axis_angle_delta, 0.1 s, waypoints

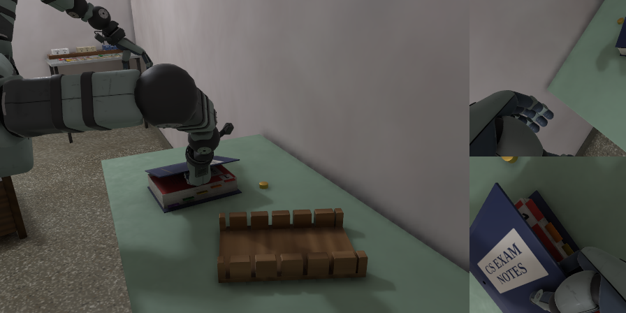R 489 -3 83, 2 97 -22, 8 -23 -97, 0, tips 13 33 105, 19 44 106, 4 44 105, -10 42 102. L 466 401 278, -1 1 -100, -96 26 1, 50, tips 13 -8 105, 18 -70 105, 3 -71 105, -10 -71 102. Base. Camera 171 -893 488, 41 83 -37, 89 -46 -4

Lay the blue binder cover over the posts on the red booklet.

right position: 0.0 0.0 -0.3; rotation: -1.00 -0.04 0.00 4.4; thumb: -0.1 1.4 -0.5; index: -0.2 -0.9 -0.4; middle: 0.0 -0.1 -0.1; ring: 0.0 -0.2 -0.1
left position: 0.0 0.0 0.0; gripper: 5.0; thumb: 0.0 0.0 0.0; index: 0.0 0.0 0.0; middle: 0.0 -0.1 0.0; ring: 0.0 0.0 0.0
base: -0.1 0.0 0.0
